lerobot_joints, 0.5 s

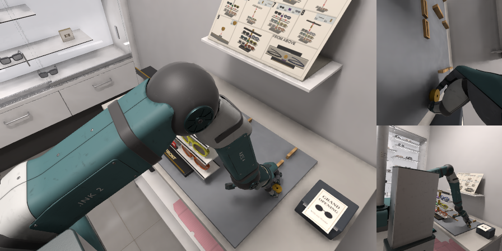R joints 103 59 100 -27 -49, -100 -607 29, -52 -23 -83, 40 -92 0, 18, tips 15 22 124, 15 66 125, 6 43 74. Torso joints 719. Base. Camera -196 -159 712, 54 -44 -71, -66 -75 -3
{"j1.pos": 103.3, "j2.pos": 58.8, "j3.pos": 99.8, "j4.pos": -27.4, "j5.pos": -48.5, "grip.pos": 19, "thumb_x.pos": 15.3, "thumb_y.pos": 21.6, "thumb_z.pos": 124.1, "index_x.pos": 15.4, "index_y.pos": 65.7, "index_z.pos": 125.4, "middle_x.pos": 6.3, "middle_y.pos": 43.4, "middle_z.pos": 73.9, "t1.pos": 718.6, "forward.pos": 0.0, "left.pos": 0.0, "turn_left.pos": 0.0}

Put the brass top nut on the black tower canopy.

{"j1.pos": 103.3, "j2.pos": 58.8, "j3.pos": 99.8, "j4.pos": -27.5, "j5.pos": -48.5, "grip.pos": 0, "thumb_x.pos": 16.4, "thumb_y.pos": 35.8, "thumb_z.pos": 121.6, "index_x.pos": 17.5, "index_y.pos": 53.0, "index_z.pos": 122.1, "middle_x.pos": 6.4, "middle_y.pos": 43.5, "middle_z.pos": 69.6, "t1.pos": 718.7, "forward.pos": -0.2, "left.pos": 0.0, "turn_left.pos": 0.0}
